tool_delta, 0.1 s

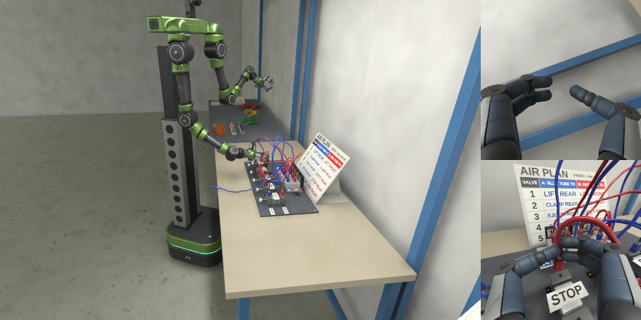R 181 676 1572, 96 10 -25, -24 -11 -96, 0, tips 0 -9 128, 12 8 130, -12 7 130. L 264 342 2289, 84 16 -51, 7 91 41, 23, tips 0 21 130, 12 -20 130, -12 -20 131. Base. Camera 804, 0 40 91, 100 0 0

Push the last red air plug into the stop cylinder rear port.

R500502506498502500501t500503498i500498499m500496498 L500500499500500500501t500501500i500500500m500500500 B500500500
